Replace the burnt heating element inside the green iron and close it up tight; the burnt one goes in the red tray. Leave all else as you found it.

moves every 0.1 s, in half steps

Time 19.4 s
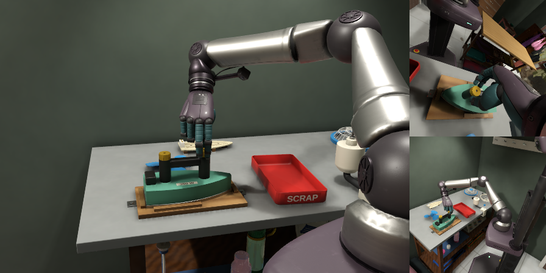C519 R499576447501600500483500401030t515524625i524570626m506569625r490539565l479539559e571510429

R501498497501630502500r500501501
R501496497501644502500e606436436
R502498499499648503500
R502498499499648503500
R501498497499648503500
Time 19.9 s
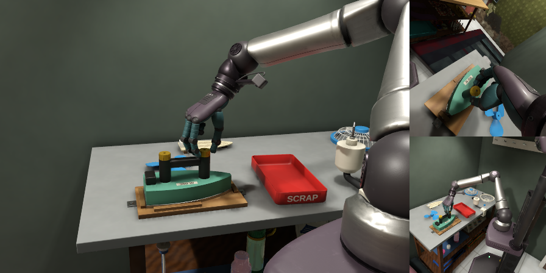C519 R499576447501600500408501460030t515524625i524570626m506569625r490540566l479539559e590496416

R501498497501648502500
R501500497500646500500
R502502499502640499500
R502498499503618501500
R502494499505592503500
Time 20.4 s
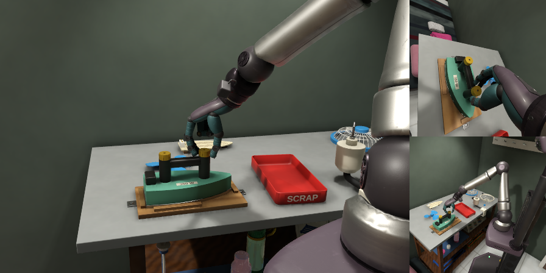C519 R499577447501600499414502551030t515524625i524569626m506569625r490540566l479539559e578472392

R504494501503568503500e409454422
R502494499503554501500
R502496499502550499500e423478442
R499496498502548499500
R501496497502548499500
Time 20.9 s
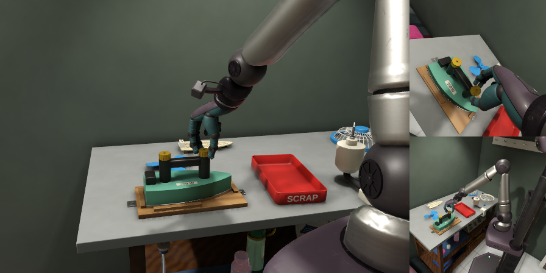C519 R499576447501600500440501580030t515524625i524569626m506569625r490540566l479539559e560464378

R501496497501548502500
R502496499501548502500e433496454
R502496499500550500500
R503496501500550500500e451502469
R503496501502550499500
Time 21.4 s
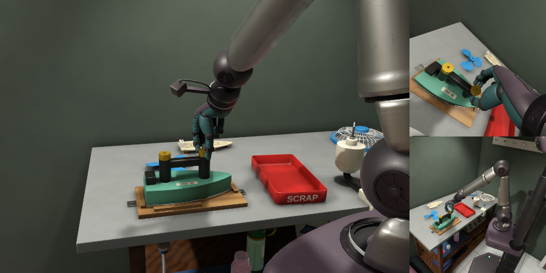C519 R499576447500600499470501596030t515524625i524569626m506569625r490540566l479539559e546464368

R503496501502564499500
R502498499502592499500
R500498500502620499500
R500498500502636499500
R500498500502644499500
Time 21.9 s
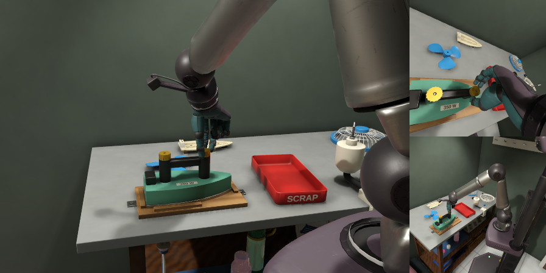C519 R500576447500600500541500591030t515524625i524569626m506569625r490540566l479539559e532467365

R501498497500648500500
R501500496500648500500
R500502494498648501500
R500502494498648501500
R501502496498650501500
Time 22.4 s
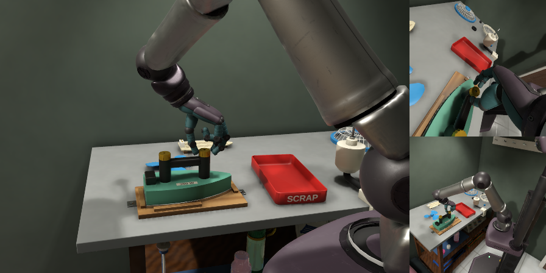C519 R500575447500600502599500511030t515524625i524569626m506569625r490540566l479539559e513479373

R499502496496632501500t500505500i500494500m500495500
R499502498496600501500
R501502497497562503500t500505500i500494500m500495500
Rt500505500i500494500m500495500
Rt500500499i500499500m500495500
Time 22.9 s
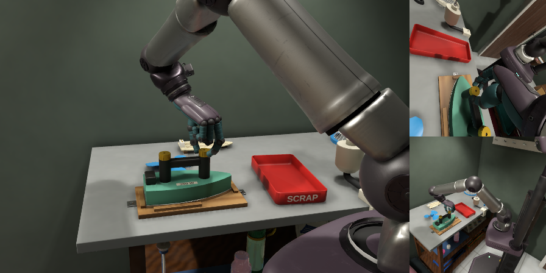C519 R499575447500600501590500456020t515528625i524563626m506563625r490540566l479539559e507488383

Rt500500499m500495500
Rt501507498i499495498m500499499
Rt501514497i499492498m500498498r500500498l500500498
Rt501516497i499491498m500496498r500500497
Rt501514497r500500497l501500497
R502500499500494500500i498491497m500495498r500500497
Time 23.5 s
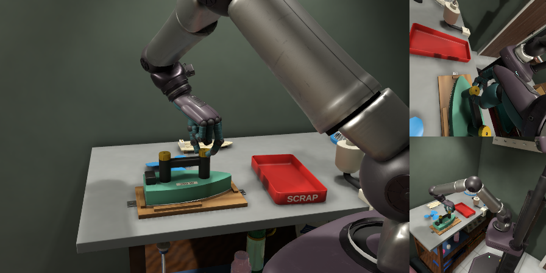C519 R499576447500600500590500456017t515530625i525563626m506561625r490540563l479539557e507489384

R503500501500482500500t502516496i498490497m499494498r500500497l501501498
R503500501500454500500t502516495m499494497r500500497l500500498
R504500501500414500500t502517495i498489497r500500497l500500498
R504500501500382500500t502518494i498488496m500493497l500500498
R504498501500362500500r500501497l500501498e554432431
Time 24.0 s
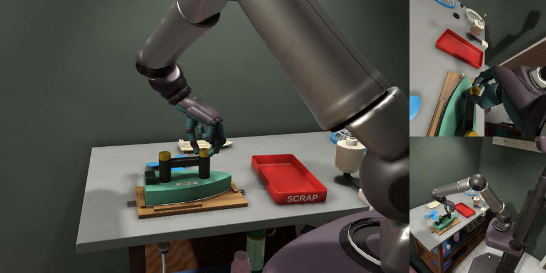C519 R499576447500600500600500503016t515530624i525562626m505561625r490540559l479540554e510484377

R503498501500354500500l500501498
R502498499500352500500l500501498
R502498499502352499500
R502498499502352499500i498490497r500501499l500501499
R501498497502356499500
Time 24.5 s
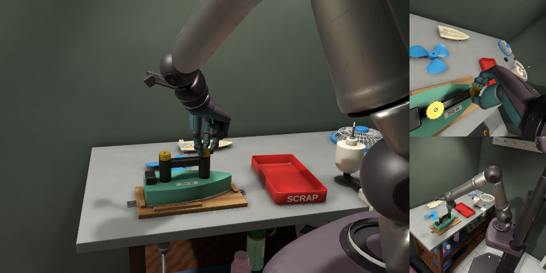C519 R500576447500600500548500588016t515530624i525561626m506561625r490541557l478542551e526470366

R501498497500366500500
R501500497501376502500r499502499
R501500497501400502500
R501498497501422502500
R502498499501440502500
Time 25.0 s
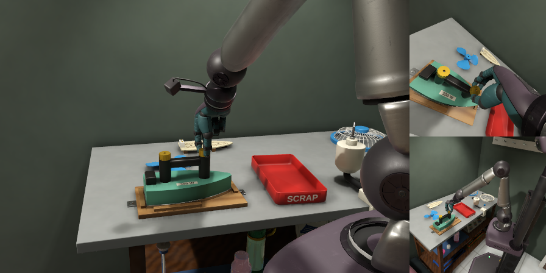C519 R500576447501600499474501597016t515531624i525562626m506562625r490543556l478542551e543464366

R502500499501450502500
R502500499501452502500
R502500499501454502500t502517495i497488496e562502544
R502500499499452503500
R502500499498452501500e574510555
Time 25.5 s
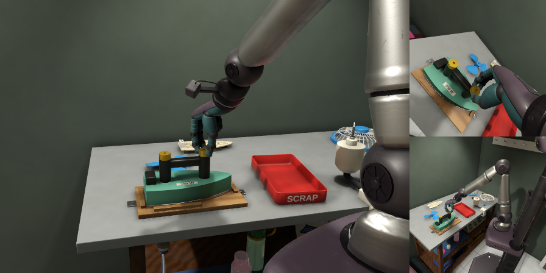C519 R500576447501600500442500582016t515531624i525562626m505562625r490543556l478542551e555464374

R502500499498452501500
R502498499499450503500e579520557
R502498499499450503500
R502500499497444503500e580532561
R499500498496420501500
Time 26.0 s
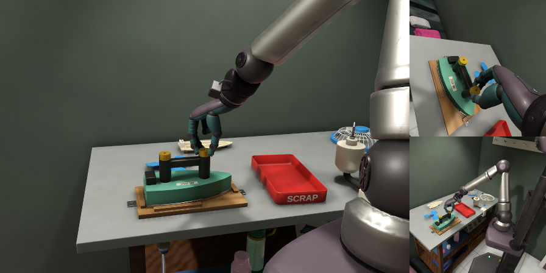C519 R500576447501600501417500555016t515531624i525562626m505562625r490543556l478542551e570467385

R499498498496390501500
R501498497497368503500
R502496499497356503500
R502496499497354503500
R502498499497352503500
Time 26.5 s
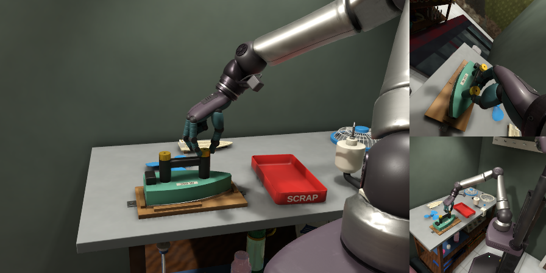C519 R499576447501600501406501466016t515530624i524562626m505561625r490543556l478542551e588487408

R504498499496354501500
R504498499498352501500
R504498499497352499500
R504498499497358499500t501513496i498491497m500495498
R501498497497388499500t500505499i499497499m500498499
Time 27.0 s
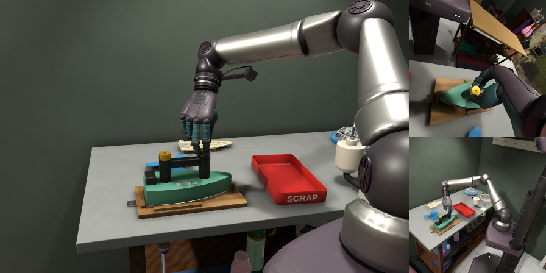C519 R499576447500600501481500402017t514530624i524562626m505561625r490543556l478542551e575505426

R501498497497424499500t500499500i500501500m500501500
R501498497500460500500t500497500i500503500m500503500
R504498499500482500500t500495500i500505500m500505500
Rt500494500i500508500m500508500r500498504l501498503
Rt501497500i499505500m501506500r500499504l500499503
